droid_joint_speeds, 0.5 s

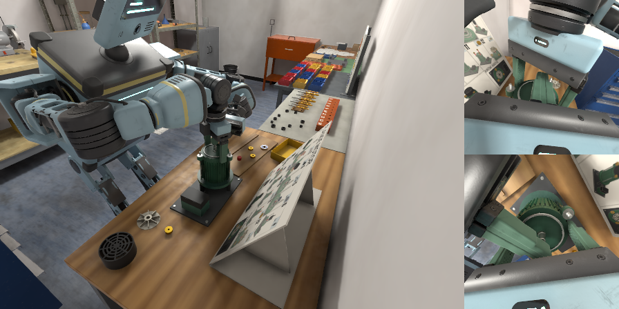R joints 128 13 -89 88 -80 93 -166, 500 -6 159, -1 1 -100, 88 -48 -1, 91. L joints 101 44 -77 108 -38 28 -66, 499 -3 200, 5 -99 -14, -100 -5 -1, 0. Torso joints 380. Base. Camera 821 -518 579, -37 73 -58, 88 47 4

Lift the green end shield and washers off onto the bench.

[0.03, 0.00, 0.03, -0.02, 0.03, 0.04, -0.01, 0.27, 0.00, 0.00, 0.00, -0.01, 0.00, 0.00, 0.00, 1.00, 0.000, 0.000, 0.000, 0.000]
